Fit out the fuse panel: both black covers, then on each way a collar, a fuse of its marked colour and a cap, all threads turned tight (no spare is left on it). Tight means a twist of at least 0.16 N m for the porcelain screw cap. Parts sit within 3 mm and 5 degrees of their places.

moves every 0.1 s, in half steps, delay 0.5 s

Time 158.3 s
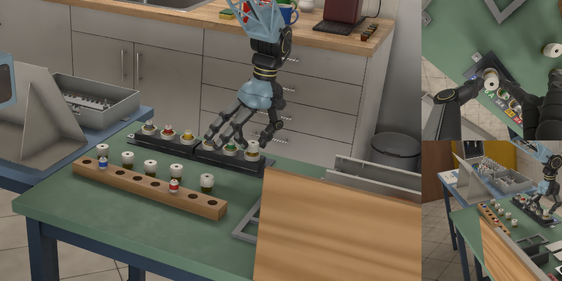C525 R539666602492600498404492475028t500473675i530615665m500524677r470615664e493532522

R499500499500596500500r500491504
R499500499500594500500
R497500497500594500500i500497501r500496502
R497500500500594500500
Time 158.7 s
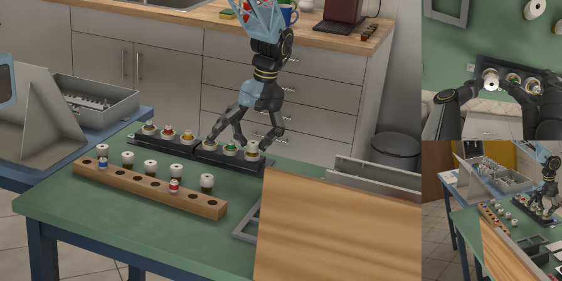C525 R539666602493600504413492549028t500473675i530605672m500524677r470604672e491526524

R497500500500594500500
R497500500500594500500i500497501
R497500500500594500500
R497500500500594500500
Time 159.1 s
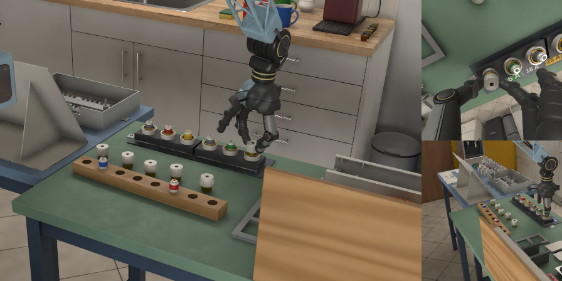C525 R538666602497600507457492590028t500473675i530600674m500524677r470596675e487520528

R497500500500594500500
R499500501499594501500
R499500501499594501500
R499500501500594500500
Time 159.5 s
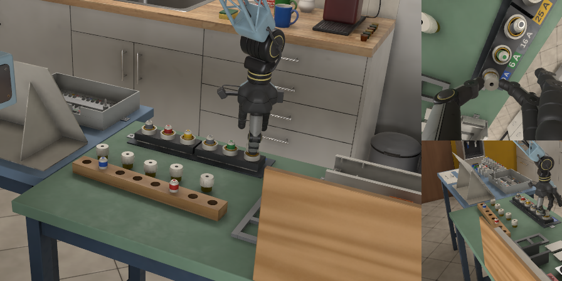C525 R538666602503600508532491594028t500473675i530596676m500524677r470595676e480516536

R499498501500594500500
R499498501500594500500
R499500501500594500500
R500498503500594500500
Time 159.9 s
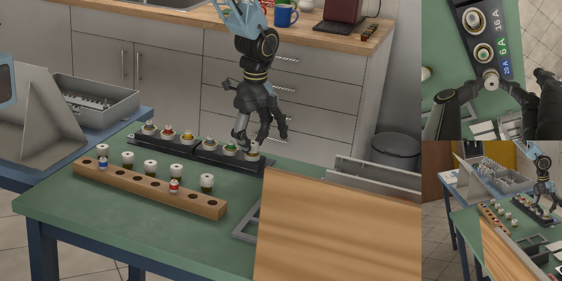C525 R538667602506600505580492559028t500473675i530595676m500524677r470595676e471516545

R500498503500592500500
R500500503500590500500
R499500501500590500500
R500498503500590500500
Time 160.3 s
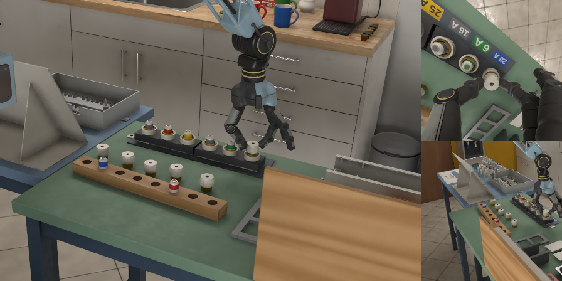C525 R538667602508600500600492494028t500473675i530595676m500524678r470595676e463520553

R501500501500592500500
R501500501500592500500
R500498500501590501500
R500500500501590501500e490526507
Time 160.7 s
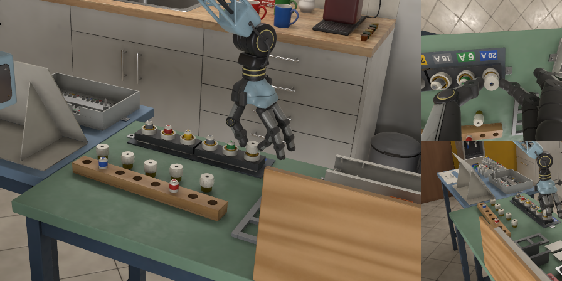C525 R538667602506600495574492433028t500473675i530595676m500524677r470595676e457526558

R501500499500594500500e478542517
R500500500500590500500t500506498m500491497e472546520
R500500500500578500500t500501500m500499500
R500500500501558501500t500499500m500501500
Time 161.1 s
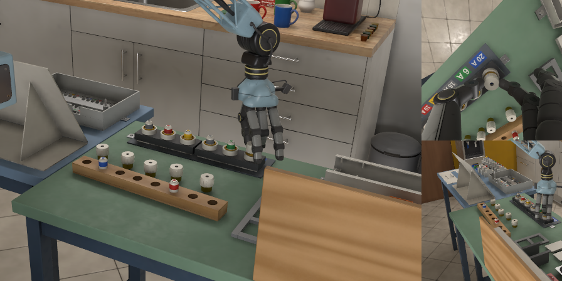C525 R538667602501600492509492401028t500473675i530595676m500524678r470595676e455532560

R501500499501530501500
Rt500499500m500501500
Rt500499500
Rt500496500m500503500
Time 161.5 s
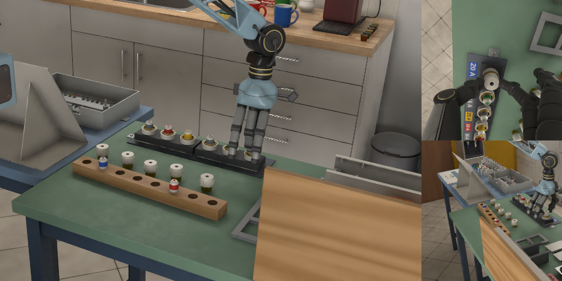C525 R538667602496600493453492412028t500473675i530595676m500524678r470595676e451539563

hold
Ri500504498r500504498
R500498500499496499500t500499500i500515492m500502500r500515492
R499496499499474499500i500517491r500517491
